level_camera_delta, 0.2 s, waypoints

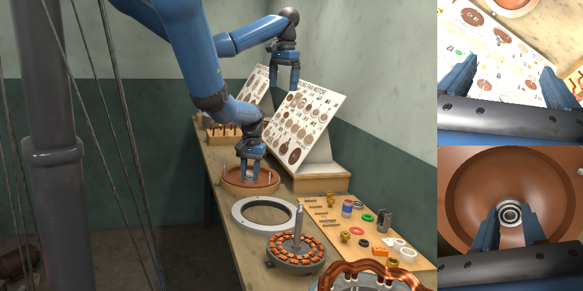R 122 491 1131, 0 100 0, -93 0 37, 34. L 233 181 1230, 0 100 0, -55 0 83, 94. Base. Camera 515, 1 32 95, 100 -2 0

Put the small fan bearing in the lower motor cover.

R500500500500500500515 L500500500 B500500500
